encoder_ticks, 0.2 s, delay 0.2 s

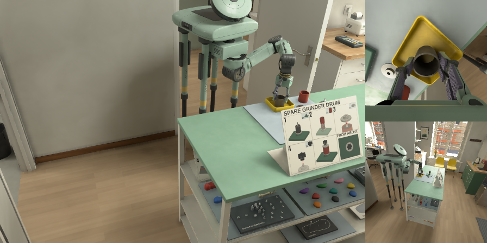R joints -94 106 69 132 -116 -94 -153, 523 125 943, 0 0 -100, -94 -34 0, 54. Torso joints 618. Base. Camera 1624 -1267 1891, -70 45 -55, 54 84 0
983,3257,2832,3552,728,979,311,54,618,0,0,2048

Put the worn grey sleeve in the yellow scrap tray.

983,3256,2833,3553,729,980,311,68,618,0,0,2048
